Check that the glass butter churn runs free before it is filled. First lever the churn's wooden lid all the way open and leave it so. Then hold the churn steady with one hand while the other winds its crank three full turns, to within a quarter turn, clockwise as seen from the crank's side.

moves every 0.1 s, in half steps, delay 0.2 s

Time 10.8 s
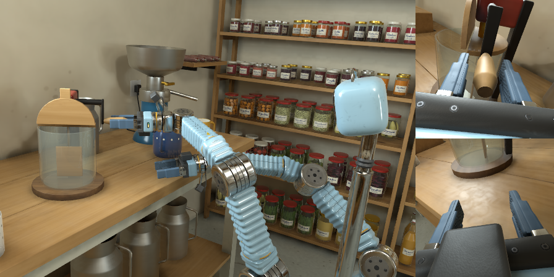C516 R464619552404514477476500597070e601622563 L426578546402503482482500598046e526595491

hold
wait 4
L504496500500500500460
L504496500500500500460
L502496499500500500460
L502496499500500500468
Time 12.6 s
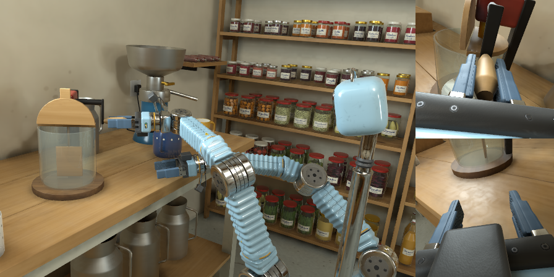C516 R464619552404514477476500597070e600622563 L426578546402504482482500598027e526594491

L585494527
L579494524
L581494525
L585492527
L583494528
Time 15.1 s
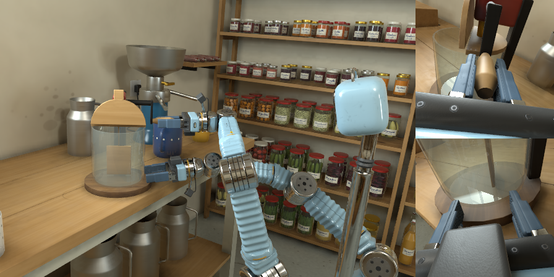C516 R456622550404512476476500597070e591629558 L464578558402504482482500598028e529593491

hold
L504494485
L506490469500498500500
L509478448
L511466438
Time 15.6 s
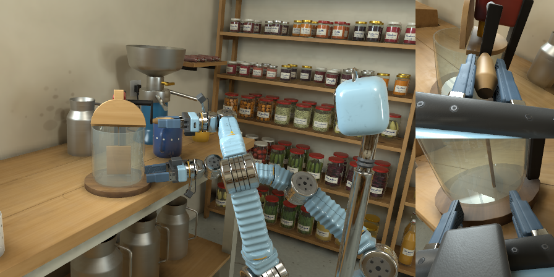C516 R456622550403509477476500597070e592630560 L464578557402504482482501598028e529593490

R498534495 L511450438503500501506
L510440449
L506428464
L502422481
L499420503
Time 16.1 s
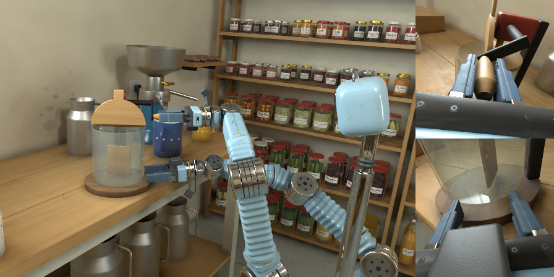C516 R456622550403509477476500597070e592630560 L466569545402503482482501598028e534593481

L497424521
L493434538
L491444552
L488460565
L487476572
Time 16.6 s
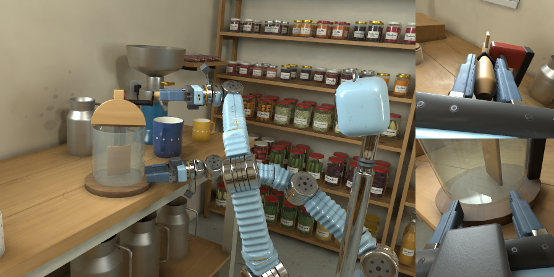C516 R456622550403509477476500597070e592630560 L466552547402504481481500598028e530593490

L486496576
L485514579
L487532574
L490546564
L492558550500500500500
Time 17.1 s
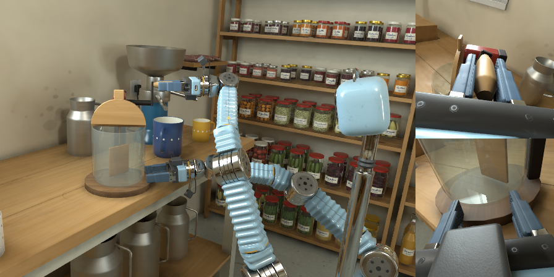C516 R456622550403509477476500597070e592630560 L462549563402504481481500598028e525597511

L494568536
L498574514
L502574495
L505570473
L507564457
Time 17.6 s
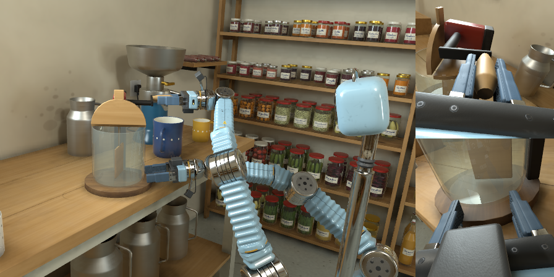C516 R456622550403509477476500597070e592630560 L461564573402503482482501598028e523598513

L511552442
L511538431
L512518424
L513502422
L514484424
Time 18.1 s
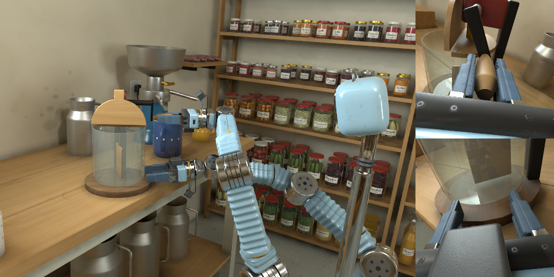C516 R456622550403509476476500597070e592630560 L463577562402503482482501598028e526594497

L513468428
L512452440e532496459
L508440450
L507428466
L504422485
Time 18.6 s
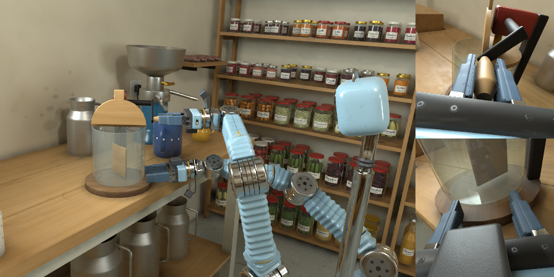C516 R456622550403509477476500597070e592630560 L466572546402504481481501598028e534593482

L501422506
L497424523
R498534496 L494436540
L492446554
L488462565
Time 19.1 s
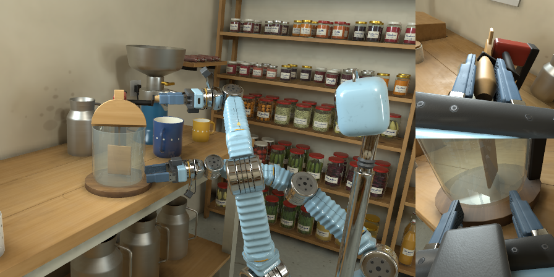C516 R456622550403509477476500597070e592630560 L466554545402504481481501598028e533593487

L487478574
L486498576
L486514576
L487534572
L488548565
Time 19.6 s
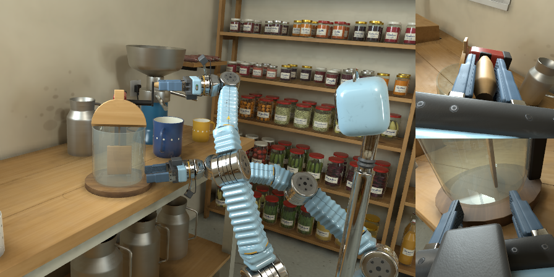C516 R456622549403510477476500597070e592630560 L463547560402504481481500598028e525596509

L491560548
L495570533
L499574513
L502574495
R498534495 L505570473
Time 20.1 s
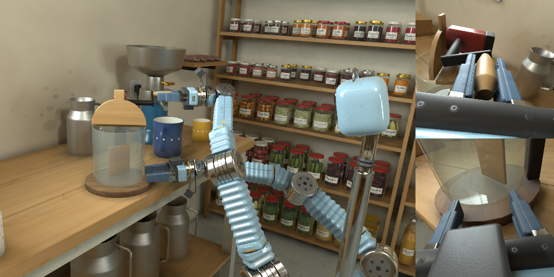C516 R456622550403509477476500597070e592630560 L461560572402503481481501598028e522599515

L507564457
L511550442
L512536431
L514518424
L515500423
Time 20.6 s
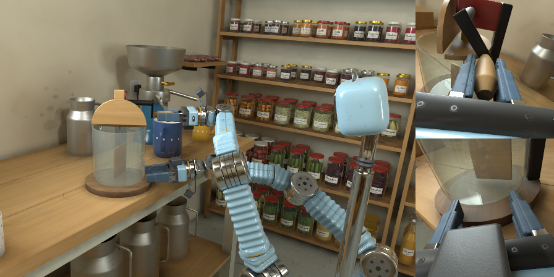C516 R456622550403509477476500597070e592630560 L462576565402503482482501598028e524595501

L514482425
L512466431e549492447
L512450440
L509438452
L506428471
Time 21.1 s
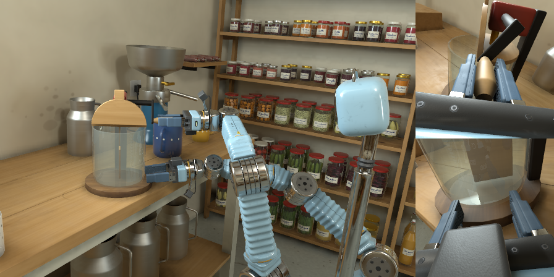C516 R456622550403509476476500597070e591630560 L465574548402503481481501598028e535592484

L503420488
L500422509
L498426525
R498534496 L495436542
L492446554
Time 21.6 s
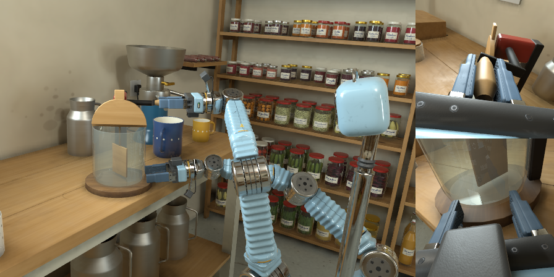C516 R456622550403510477476500597070e591630560 L466557544402504481481501598028e536592484

L489464567
L487480574
L486500576
L485516579
L487534572
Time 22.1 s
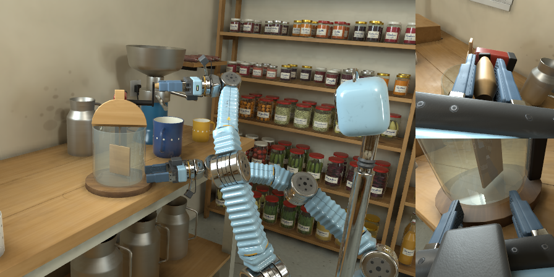C516 R456622549403510477476500597070e591630560 L464547557402504481481500598028e524596505

L491548561
L492562545
L494570531
L499576512
L501574493
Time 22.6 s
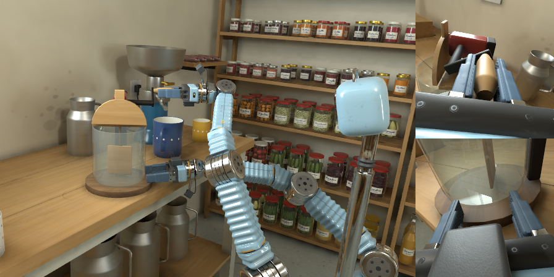C516 R456622550403509477476500597070e592630560 L461557571402503481481501598028e521600517

L505570472
L509562456
L510548440
R498534496 L511534433
L511518438
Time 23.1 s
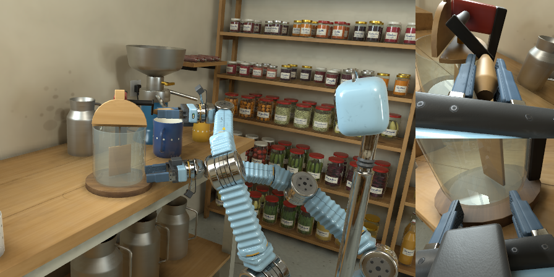C516 R456622550403509477476500597070e592630560 L462574567402503481481501598028e522597504

L510506449
L506500471
hold
R498534495
hold
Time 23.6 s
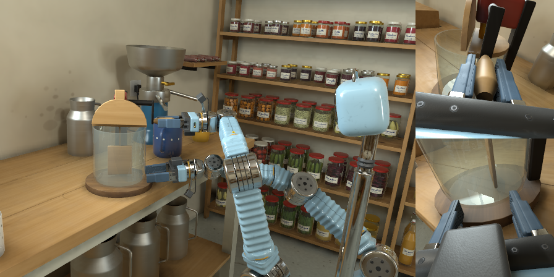C516 R456622550403509476476500597070e592630560 L464578557402503481481501598028e531593490

hold
R504506498 L501498497502500499490
R512482501 L499498498
R528474505 L488498497500498500500
R549472511 L473496495
R564488515 L448496493500494500500
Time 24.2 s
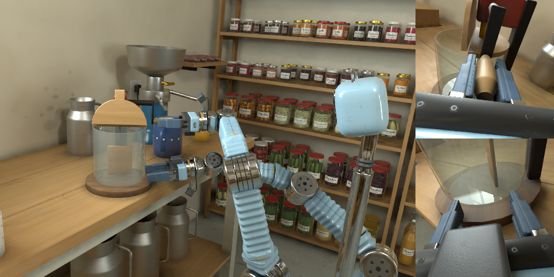C516 R457621550404513476476500597070e591629558 L464578557402504481481500598027e531593490

R572496513 L431498489500492500500
R577500515 L422500487500490500500
R577500515 L424498486500490500500
R570502514 L416502485500490500500
R562502511 L413504487500492500500
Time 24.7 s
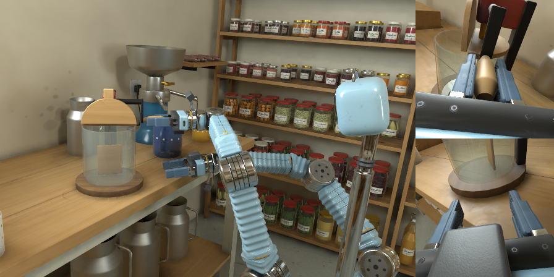C516 R474619554404514476476500597070e607619567 L453577556403503477477500597028e528594493

R558500511 L424496486500492500500
R551498510 L426498487500492500500
R527500505 L416502485500490500500
R511498500 L424498486500492500500e452526530
L440498488500492500500e460524527
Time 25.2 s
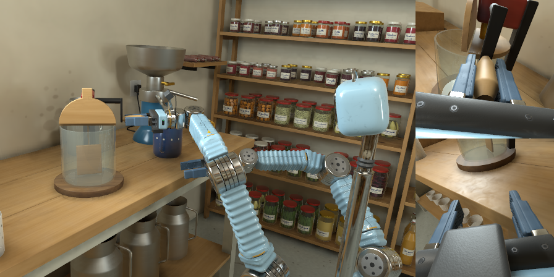C516 R487620557404514476476500597070e623615574 L435578554404504471471500596028e521597499

L446502487e470518520
L476496491
L497496493
L506494495
hold
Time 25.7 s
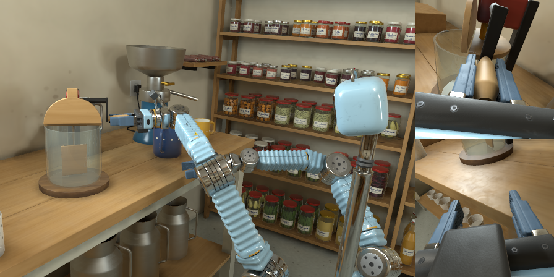C516 R488620557404514476476500597070e624615575 L425578553406503467467500594027e514601504

hold
hold
hold
L505496498500500500540
L506494499500500500540
L509496500500500500537
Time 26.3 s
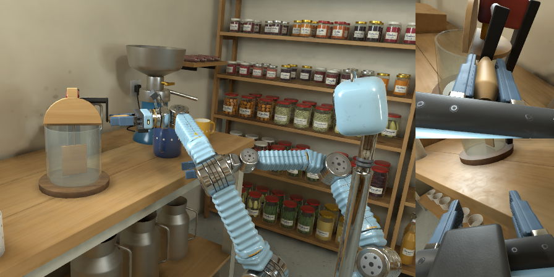C516 R488620557404514476476500597070e624615575 L425578553406503467467500594027e514601504

L512498503
L532498507
L554496513
L575496514
L585496514
